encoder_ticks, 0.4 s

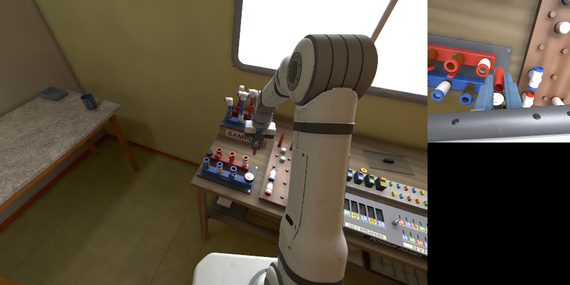R joints -3 30 106 0 44 6, 575 24 141, 0 0 -100, -6 -100 0, 14. Torso joints 574. Base. Camera 4 157 743, 69 5 -72, 8 -100 0
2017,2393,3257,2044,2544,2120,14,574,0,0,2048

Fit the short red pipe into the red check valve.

1976,2404,3267,2050,2523,2157,0,574,0,0,2048
